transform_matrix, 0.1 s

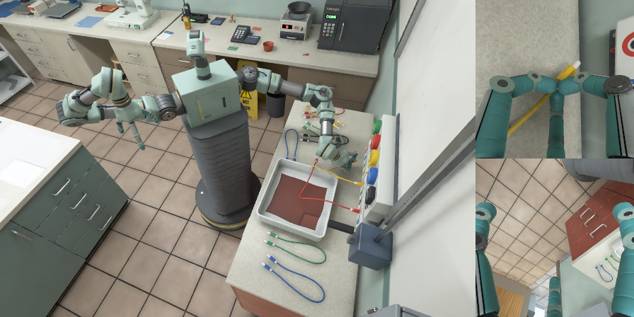R 217 -345 441, 0 0 -100, 57 82 0, 142, tips 0 -82 147, 71 41 147, -71 41 147. L 521 548 40, 13 71 -69, 12 68 72, 4, tips 0 13 130, 8 -1 133, -9 -2 133. Base. Camera 1023 -222 1132, -58 19 -79, 41 91 -8
right matrix: -0.820 0.572 0.002 0.217 0.572 0.820 0.002 -0.345 0.000 0.003 -1.000 0.441; gripper: 0.142; thumb: 0.000 -0.082 0.147; index: 0.071 0.041 0.147; middle: -0.071 0.041 0.147
left matrix: -0.984 0.123 0.128 0.521 0.177 0.682 0.709 0.548 0.000 0.721 -0.693 0.040; gripper: 0.004; thumb: 0.000 0.013 0.130; index: 0.008 -0.001 0.133; middle: -0.009 -0.002 0.133
base: 0.000 0.000 0.000

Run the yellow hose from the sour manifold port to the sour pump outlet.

right matrix: -0.820 0.572 0.001 0.218 0.572 0.820 0.004 -0.345 0.001 0.004 -1.000 0.440
left matrix: -0.984 0.118 0.133 0.522 0.178 0.659 0.731 0.549 -0.002 0.743 -0.669 0.043; gripper: 0.000; thumb: 0.000 0.012 0.130; index: 0.001 0.000 0.129; middle: -0.002 -0.001 0.129
